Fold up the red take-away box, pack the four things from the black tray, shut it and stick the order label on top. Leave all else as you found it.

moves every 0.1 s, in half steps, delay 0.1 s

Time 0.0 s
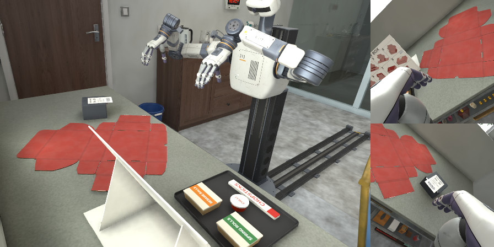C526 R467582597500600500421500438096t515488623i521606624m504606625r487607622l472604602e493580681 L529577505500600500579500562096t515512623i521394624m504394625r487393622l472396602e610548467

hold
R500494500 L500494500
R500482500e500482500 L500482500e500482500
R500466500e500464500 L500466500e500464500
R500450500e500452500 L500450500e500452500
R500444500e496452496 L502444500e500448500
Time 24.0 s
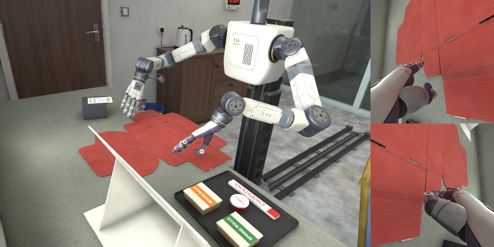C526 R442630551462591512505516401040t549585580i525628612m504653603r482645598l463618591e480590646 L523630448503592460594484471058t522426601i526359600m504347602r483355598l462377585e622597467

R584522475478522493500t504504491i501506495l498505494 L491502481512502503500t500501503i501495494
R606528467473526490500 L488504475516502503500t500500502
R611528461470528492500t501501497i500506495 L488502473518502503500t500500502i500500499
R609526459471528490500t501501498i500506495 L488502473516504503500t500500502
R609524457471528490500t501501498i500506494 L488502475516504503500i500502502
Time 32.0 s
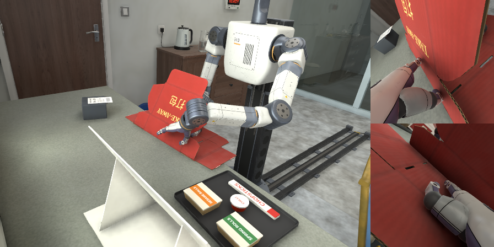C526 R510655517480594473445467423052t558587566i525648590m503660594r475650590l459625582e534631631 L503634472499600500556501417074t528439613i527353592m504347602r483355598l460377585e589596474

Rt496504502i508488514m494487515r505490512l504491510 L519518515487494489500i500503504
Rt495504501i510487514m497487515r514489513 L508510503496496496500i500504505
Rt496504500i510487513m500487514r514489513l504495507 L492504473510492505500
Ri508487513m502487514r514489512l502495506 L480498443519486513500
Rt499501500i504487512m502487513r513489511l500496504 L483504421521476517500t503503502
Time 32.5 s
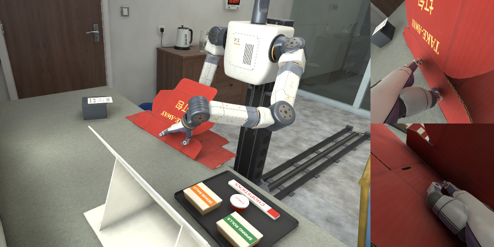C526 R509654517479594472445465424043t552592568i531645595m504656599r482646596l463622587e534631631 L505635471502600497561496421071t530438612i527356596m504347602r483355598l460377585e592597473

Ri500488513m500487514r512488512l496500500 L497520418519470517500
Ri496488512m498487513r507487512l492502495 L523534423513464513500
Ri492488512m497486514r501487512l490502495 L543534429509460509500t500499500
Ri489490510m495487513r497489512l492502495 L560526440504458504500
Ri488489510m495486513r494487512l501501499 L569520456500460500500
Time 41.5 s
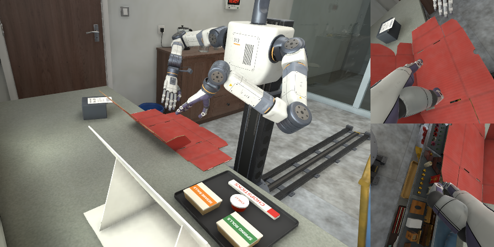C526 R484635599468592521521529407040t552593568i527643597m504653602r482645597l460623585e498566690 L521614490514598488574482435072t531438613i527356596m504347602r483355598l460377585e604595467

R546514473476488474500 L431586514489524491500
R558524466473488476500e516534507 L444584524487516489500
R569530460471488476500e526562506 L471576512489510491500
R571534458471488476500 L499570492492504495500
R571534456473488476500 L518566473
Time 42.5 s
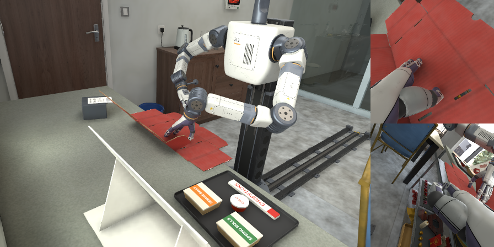C526 R517648579508597475541474413040t552593568i527643597m504653602r482645597l460623585e508584689 L511639488515597479561474425076t532438612i527354594m505339592r482353595l460377585e595599474

R546520465483492485500 Li502496493r500508508
R519508485 Li501498497m498512515r500509509
Li499500501r501510510
Li499501502m499512515r501510510
hold
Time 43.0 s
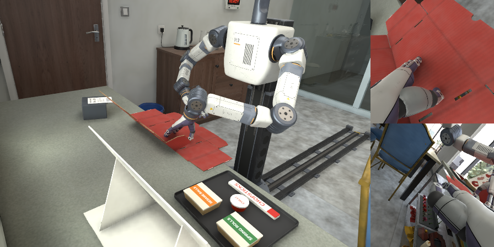C526 R525651574517593466543462418040t552593568i527643597m504653602r482645597l460623585e514595686 L510639488514597480561475424077t532438613i527352592m504340593r482356598l460377585e595600474

hold
hold
R494502496
R494502494
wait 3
R505546492494510496500
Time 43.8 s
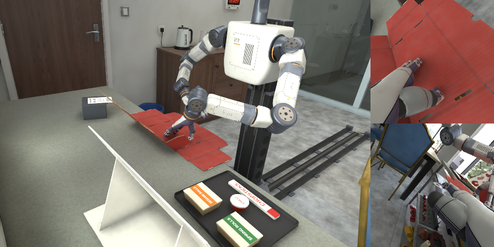C526 R525651573517593466543462418040t552593568i527643597m504653602r482645597l460623585e514595685 L510639488514597480561476424077t532439613i527353593m504340594r482356598l460377585e595600474

R511586485486522493500
R508596470484532493500
R493570455486536495500
R474538438490540497500
R466510432494538500500
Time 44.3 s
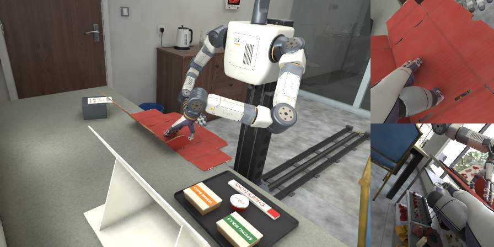C526 R526666568514588455526453415040t552593568i527643597m504653602r482645597l460623585e527606683 L510639488514597480561476424077t532439613i527353593m504340594r482356598l460377585e595600474

R473472446500528500500e501518480
R488442467504514500500e506506494
R493422484510506501500
R491418491514502501500
R479420489516502503500
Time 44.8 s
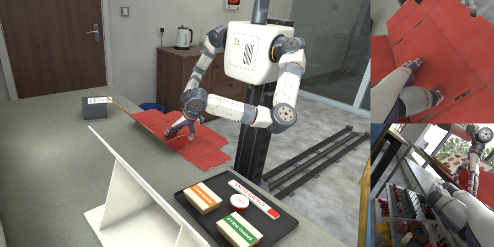C526 R521659558505588454509453412040t552593568i527643597m504653602r482644598l460622585e531611678 L510639488514597480561476424077t532439613i527353593m504340594r482356598l460377585e595600474

R469424482514500503500l500503497
R456432471514500503500l499506493
R448442465514500503500r500502497l497509489
R440456460518500505500r499504496l495509489
R438470460524500504500l492508489
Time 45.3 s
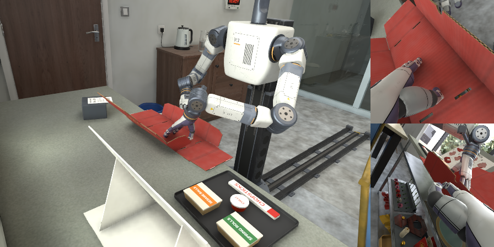C526 R514643554504594466508466406040t552593568i527643597m504653602r483644598l464620588e528616671 L510639488514597480562476425076t532438612i527353593m501341594r479357599l460377585e595600474

R438486460528500502500r499500500l490506490e433518414
R444498464530500502500r500498502l490501495e439512416
R464504476522500501500r498500500l493498500
R481504487r495499500l502498504
Rr491499500l506499503
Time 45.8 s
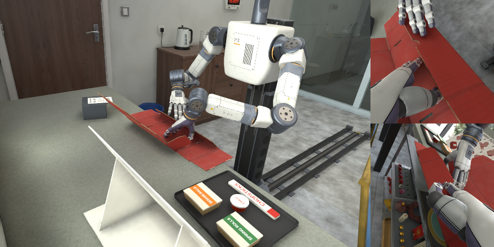C526 R502639547501599484509484402040t552593568i527643597m504653602r486646596l452626579e514619654 L510639488514597480562476425076t532438612i527353593m501341594r479357599l460377585e595600474

Rr487500498l507500502
Rr487498501l504499503
R489506519496498498500r488496503l502497503
R476506561486494495500r490494506l501498502
R467510600482492495500r495493508l501499501
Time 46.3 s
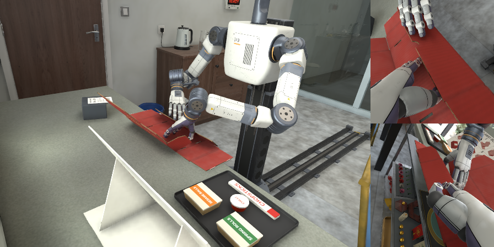C526 R502638548500599484511484402040t552593568i527643597m504653602r478646595l459624584e513619655 L510639488514597480562476425076t531437612i527353593m501341594r479357599l460377585e595600474

R466516618484496495500r503494508e529426634
R468522618490500497500r512495506e534422618
R469524612r513499502e534424598
R460520594504498498500r512503496
R443512570508494499500r501505494l499500500
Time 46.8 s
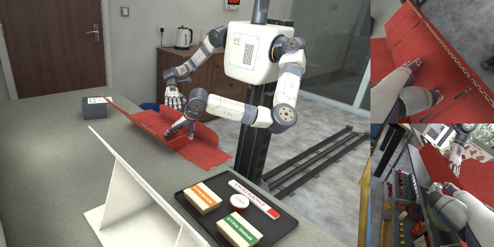C526 R495641573503596472513472405040t552593568i527643597m504653602r484639604l461623585e520602683 L510639488514597480562476425076t532438612i527353593m501341594r479357599l460377585e595600474

R428504525510488501500r496504495
R419496475508480501500r493502497l498500500
R424490433506474500500r493502498l499500500
R440488412504472500500r490502498l500500501
R466490408504474500500r492502498l501500500
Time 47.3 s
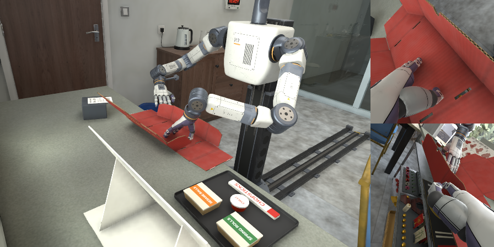C526 R479641577506597478525477406040t552593568i527643597m505653602r484644598l459623585e508599679 L510639488514597480562476426076t532438612i527353593m501341594r479357599l460377585e595600474

R490494409506476502500m497502498r500499500
R517502421508480505500m496503496r504499501
R544510441510484505500r505499501
R548514463508490503500i501501500m501500500
R529510484i502499501
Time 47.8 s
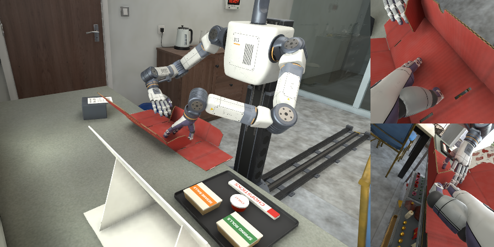C526 R479640558508598484543482412041t552593568i526643597m502655600r481645597l460623585e497606658 L510639488514597480562476425076t532438612i527353593m501341594r480357599l460377585e595600474

R490500505500502500500i503499501m502499502
R448492531498508500500i503499501
R417484547498516500500m500499501
R407480546498522502500i501500500
R408474532504526506500i498500500
